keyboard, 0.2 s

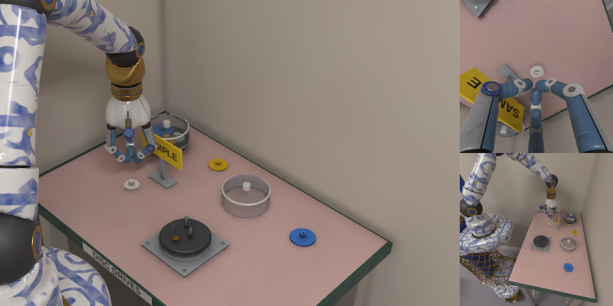R -174 855 1137, 0 100 -1, -93 0 38, 4, tips 0 -15 143, 7 3 142, -7 3 142. Base. Camera 939, 2 59 80, 100 -3 0

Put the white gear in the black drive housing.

> a1 f14 w4 q1 x4 thumb 0 17 -11 index -26 -14 -18 middle 27 -14 -18
